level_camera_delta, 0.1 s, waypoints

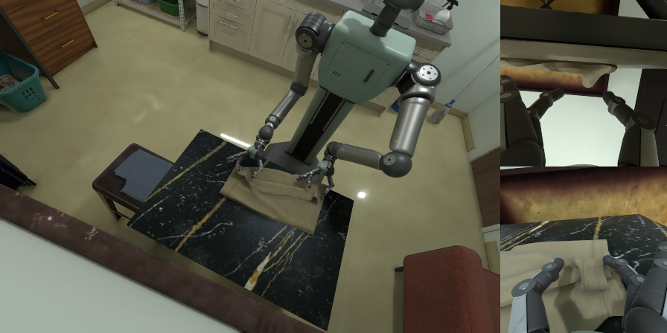R 123 933 518, -41 20 -89, -91 0 42, 61, tips 0 -40 145, 23 102 129, 0 38 146, -23 102 129. L 478 936 456, -41 25 -88, 91 0 -42, 61, tips 0 40 145, 23 -101 131, 0 -39 147, -23 -100 132. Base. Camera 1709, 13 85 50, 99 -15 0

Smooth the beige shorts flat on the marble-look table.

R514495529501500500501t500500500i500501499m500500500r500500500 L507490516511499495501t500501500i500498498m500499500r500496496 B500500500
